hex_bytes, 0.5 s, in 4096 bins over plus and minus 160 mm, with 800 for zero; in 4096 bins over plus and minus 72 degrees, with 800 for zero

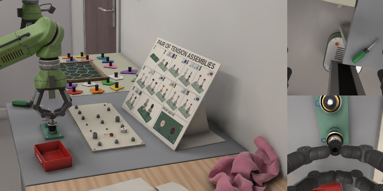R -264 520 1304, 2 100 -7, 96 0 29, 11, tips 19 -13 131, 18 14 131, -18 6 129, -18 -6 129. L -401 386 1689, 0 100 0, 48 0 -88, 126, tips 18 74 147, 18 -74 147, -18 -74 147, -18 74 147. Base. Camera 587, 1 32 95, 100 -2 0

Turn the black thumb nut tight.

8397667FF857800C9BFFF800800800800800800800800800800800800800800800800800800000800800800800800800800800800800800800800800800
